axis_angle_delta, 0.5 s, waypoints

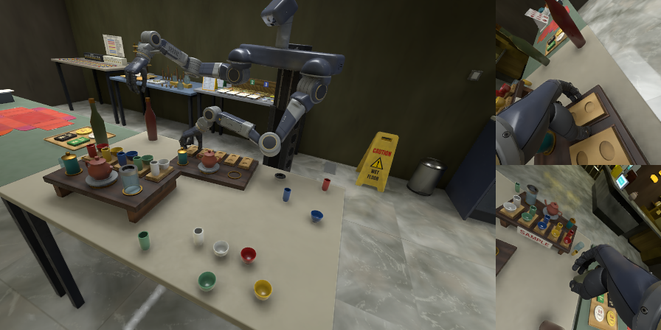R 513 -435 312, 0 0 -100, 98 20 0, 19, tips 15 30 124, 24 65 126, 7 65 125, -10 40 66, -21 39 60. L 384 -237 43, 3 -1 -100, -39 92 -2, 62, tips 15 -8 124, 24 -85 125, 6 -85 125, -10 -40 62, -21 -40 56. Base. Camera 1042 604 560, -70 -51 -49, -62 78 9

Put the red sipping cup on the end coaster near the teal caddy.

right gripper: 2.0; thumb: 0.0 0.1 0.0; index: 0.0 0.0 0.0; middle: 0.0 0.0 0.0; ring: 0.0 0.0 0.0; little: 0.0 0.0 0.0
left position: 0.9 1.9 7.0; rotation: 0.08 0.30 0.95 5.5; gripper: 6.3; thumb: 0.0 0.0 0.0; index: 0.0 0.0 0.0; middle: 0.0 0.0 0.0; ring: 0.0 0.0 0.3; little: 0.0 0.1 0.3
base: 0.0 0.0 0.0
